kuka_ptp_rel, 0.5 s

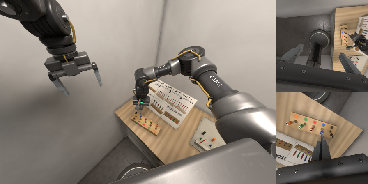R joints 93 17 -115 100 -67 -2 11, 500 -138 206, 2 -1 -100, 31 95 -1, 4. L joints 138 17 -110 109 -68 47 -164, 430 119 543, -8 -2 -100, 25 -97 0, 110. Torso joints 891. Base. Camera 127 -20 788, 67 -17 -72, -24 -97 0

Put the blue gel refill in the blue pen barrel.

R: PTP_REL {A1 -7.27, A2 -1.76, A3 -3.47, A4 -6.87, A5 5.20, A6 -4.46, A7 -4.61}
R: GRIP(0.4)
L: PTP_REL {A1 -0.05, A2 0.08, A3 0.14, A4 0.31, A5 0.08, A6 -0.16, A7 0.32}
SET_torso({t1 1.1})
